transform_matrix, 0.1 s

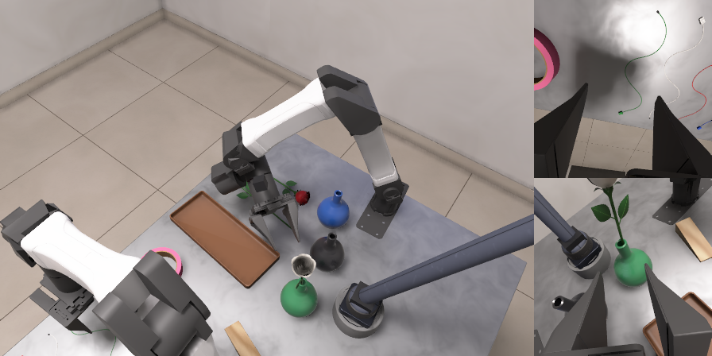R 181 5 144, -74 50 -45, 60 79 -12, 47. L 397 297 101, -1 2 -100, 2 100 2, 75. Camera 5 385 864, 32 -54 -78, -84 -54 3
right matrix: -0.291 0.604 -0.742 0.181 0.360 0.788 0.500 0.005 0.886 -0.121 -0.447 0.144; gripper: 0.047
left matrix: -1.000 0.016 -0.009 0.397 0.016 1.000 0.024 0.297 0.009 0.024 -1.000 0.101; gripper: 0.075

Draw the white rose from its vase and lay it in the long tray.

right matrix: -0.291 0.604 -0.742 0.181 0.360 0.788 0.500 0.006 0.886 -0.121 -0.447 0.144
